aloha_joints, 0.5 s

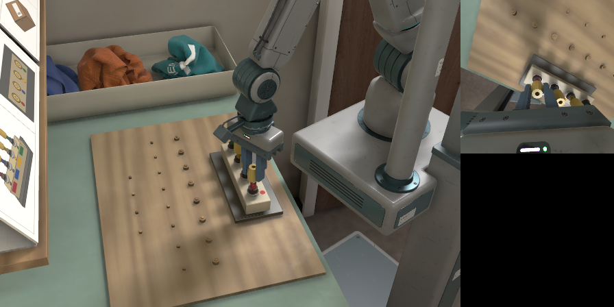R joints -76 21 5 131 -3 29 -19, 123 365 117, 0 -1 -100, 98 21 0, 24. Torso joints 517. Base. Camera -543 916 867, 63 -46 -63, -59 -81 0
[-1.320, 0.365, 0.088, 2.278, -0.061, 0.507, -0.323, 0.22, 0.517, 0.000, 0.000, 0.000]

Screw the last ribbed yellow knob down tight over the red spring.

[-1.347, 0.376, 0.058, 2.279, -0.041, 0.494, -0.228, 0.17, 0.517, 0.000, 0.000, 0.000]
